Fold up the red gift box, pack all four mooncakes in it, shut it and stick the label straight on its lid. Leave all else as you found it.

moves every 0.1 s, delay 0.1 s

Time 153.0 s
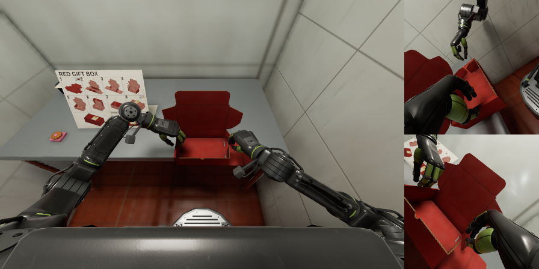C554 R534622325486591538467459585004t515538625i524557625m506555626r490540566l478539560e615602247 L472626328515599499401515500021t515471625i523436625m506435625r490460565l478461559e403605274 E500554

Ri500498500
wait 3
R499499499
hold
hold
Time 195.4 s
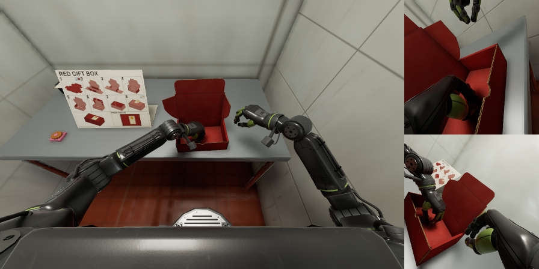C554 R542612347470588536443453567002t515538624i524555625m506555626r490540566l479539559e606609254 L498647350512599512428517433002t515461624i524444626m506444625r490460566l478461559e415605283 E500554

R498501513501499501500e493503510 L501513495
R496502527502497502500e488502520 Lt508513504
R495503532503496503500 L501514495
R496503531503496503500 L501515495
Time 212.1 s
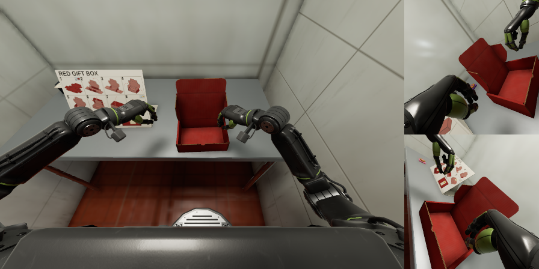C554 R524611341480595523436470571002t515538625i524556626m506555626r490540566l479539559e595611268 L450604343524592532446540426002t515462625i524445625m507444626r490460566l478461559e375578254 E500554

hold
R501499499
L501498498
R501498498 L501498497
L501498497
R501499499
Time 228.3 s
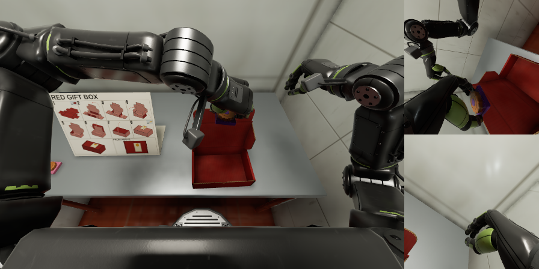C554 R571564339500591542500458591002t515538625i524556626m506555626r490540566l479539559e611591275 L520574317495582557401490505052t515488624i523421625m507421625r490458556l478458551e426530309 E500554

L514548487502497497500e521526511
L514548486502498497500e521533511
L514548486502498496500e524538508
L514548487502497496500
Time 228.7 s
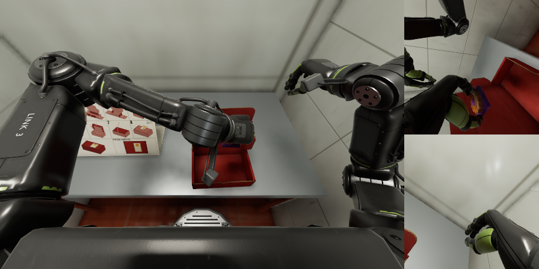C554 R571564339500591542500458591002t515538625i524556626m506555626r490540566l479539559e611591274 L527596311496581559400495501052t515488624i523421625m507421625r490458556l478458551e436544313 E500554

L513549487502497497500
L512548490502498497500
L511548494502498497500
L506546504e506533495
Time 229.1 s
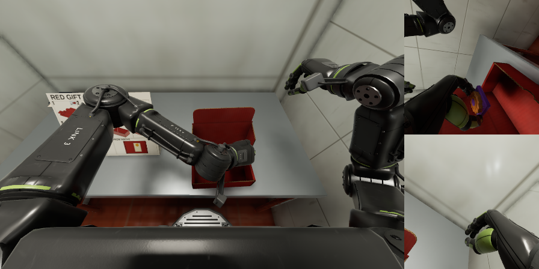C554 R571564339500591542500458591002t515538625i524556626m506555626r490540566l479539559e611591275 L533617307497579561400499496052t515488624i523421625m507421625r490458556l478458551e444563313 E500554

L501543513501500499500e498524495
L498539519e493520495
L497535519e494518495
L498528513e497515495
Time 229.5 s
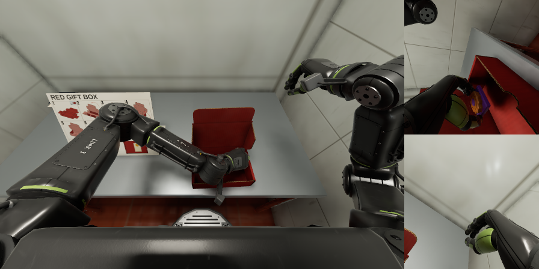C554 R571564339500591542500458591002t515538625i524556626m506555626r490540566l479539559e611591275 L533636314497579561400499496052t515488624i523421625m507421625r490458556l478458551e443573311 E500554

L499523505e499514495
L499516501
L499510499t500479497r500499500
L499505499
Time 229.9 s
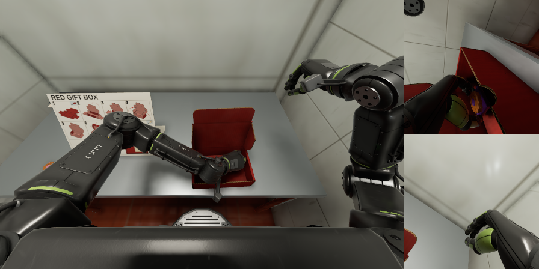C554 R571565339500591542500458591002t515538625i524556626m506555626r490540566l479539559e611591274 L533644316497579561400500496052t515488624i523421625m507421625r490458556l478458551e443578309 E500554

hold
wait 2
Lt500489499i500505500m500506499
Lt501500500i500501500m500501500
Lt500502500i500498500m500498500
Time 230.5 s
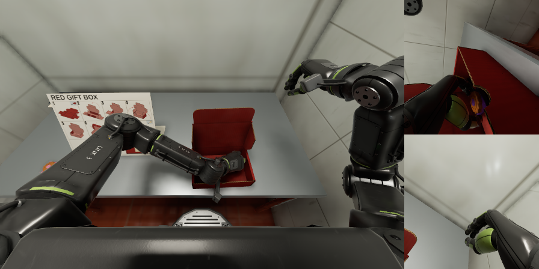C554 R571565339500591542500458591002t515538625i524556626m506555626r490540566l479539559e611591274 L533645316497579561400500496053t515489624i524420625m507420626r490457556l478458551e443579309 E500554

Lt500504500i500496500m500496500
Lt500508500i500490500m500489500r500501502l500501501
Lt500507500m500491500r500502504l501503503
Lt500503500i500495500m500495500r500501503l500501504
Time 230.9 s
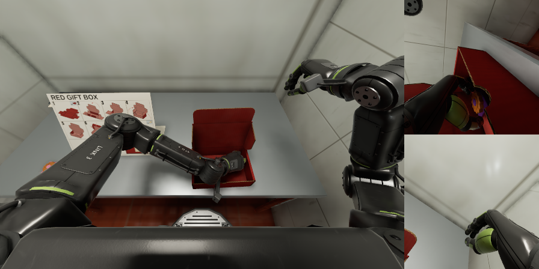C554 R571565339500591542500458591002t515538625i524556626m506555626r490540566l479539559e611591274 L533645316498579561400500496068t515495624i524413626m507413626r490458557l478459551e443579309 E500554

Lr500501506l500501503
Lt500499500m499499499l501501505
Lr500501505
Lr500500502l501500504
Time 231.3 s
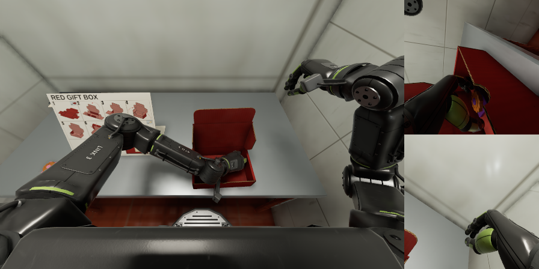C554 R571565339500591542500458591002t515538625i524556626m506555626r490540566l479539559e611591274 L533645316498579561400500496071t515497624i524410626m506410625r490460564l479461557e443579309 E500554

Lr500500502
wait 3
L499500500
hold
Lm500500501
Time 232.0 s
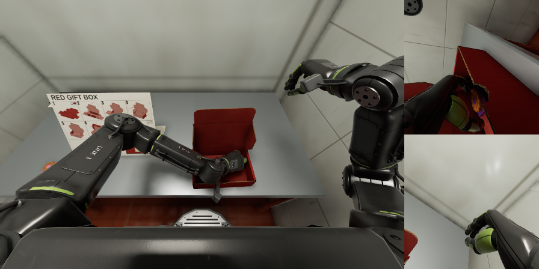C554 R571565339500591542500458591002t515538625i524556626m506555626r490540566l479539559e611591274 L533645316498579561400500496071t515496624i524410626m506410625r490460566l479461560e443579309 E500554

hold
hold
L500488499t500506500i500494500m500495500
L500477497
L499468490e502482506
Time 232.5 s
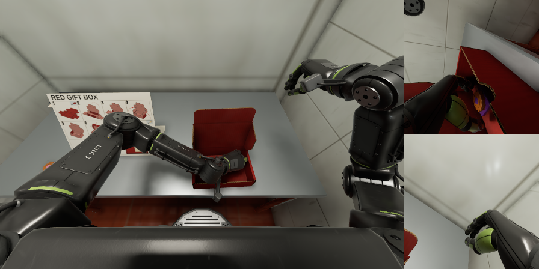C554 R571565339500591542500458591002t515538625i524556626m506555626r490540566l479539559e611591274 L533640316498579561400500496080t515501624i524405626m506406626r490460566l479461560e442576310 E500554

L499463483e504479507
L500458479e507479506
L499453478e507475506
L493450486501500501500e501469506
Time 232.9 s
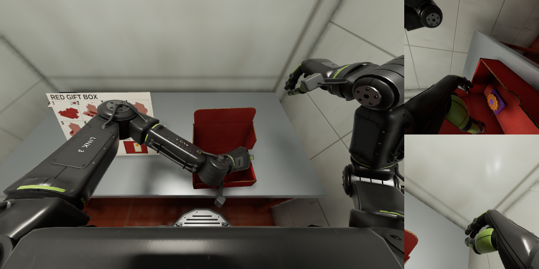C554 R571564339500591542500458591002t515538625i524556626m506555626r490540566l479539559e611591274 L533622308498579561400500497083t515503624i524404626m506405626r490460566l479461560e444566312 E500554

L487450496502501501500e493465504
L482450503503501501500e485462502
Re501500499 L480450506503501502500e480461500
L480450506503501502500e478461497
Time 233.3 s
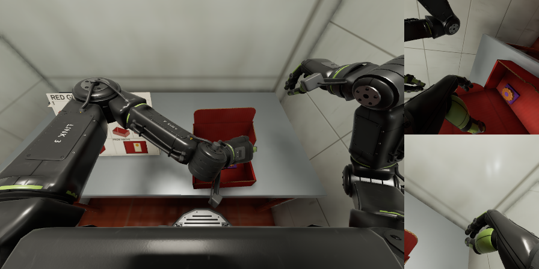C554 R571564339500591542500458591002t515538625i524556626m506555626r490540566l479539559e611591274 L526600308497576565400498498083t515503624i524404626m506405626r490460566l479461560e438550314 E500554

L480450506503501501500e476460493
L480450507503501501500e474462490
L480450507503501502500
L479450506503501502500
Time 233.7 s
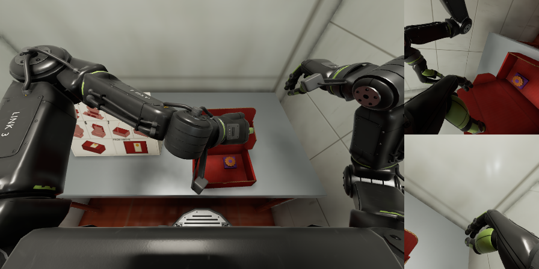C554 R571565339500591542500458591002t515538625i524556626m506555626r490540566l479539559e611591274 L518578312497573568400496500083t515503624i524404626m506405626r490460566l479461560e426533310 E500554

L479450506503501502500
L480449507503501502500
L480450507503501501500
L479451506503501501500
